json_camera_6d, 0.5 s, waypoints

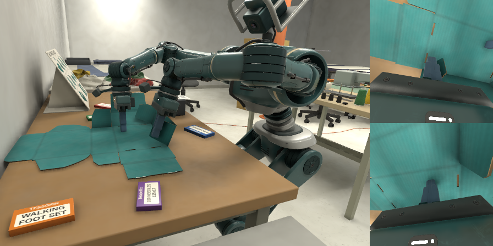R -227 19 880, 2 99 16, -37 -14 92, 0. L -93 32 760, -32 93 18, -38 -30 88, 0. Base. Camera 319, 4 -95 -31
{"right": {"position": [-0.227, 0.019, 0.880], "rotation": [-0.929, 0.080, -0.362, -0.370, -0.139, 0.919], "gripper": 0.000}, "left": {"position": [-0.093, 0.032, 0.760], "rotation": [-0.871, -0.209, -0.446, -0.378, -0.296, 0.877], "gripper": 0.000}, "base": [0.000, 0.000, 0.000]}

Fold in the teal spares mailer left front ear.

{"right": {"position": [-0.227, 0.037, 0.885], "rotation": [-0.928, 0.088, -0.361, -0.371, -0.142, 0.918], "gripper": 0.000}, "left": {"position": [-0.090, 0.030, 0.794], "rotation": [-0.890, -0.145, -0.431, -0.377, -0.298, 0.877], "gripper": 0.000}, "base": [0.000, 0.000, 0.000]}
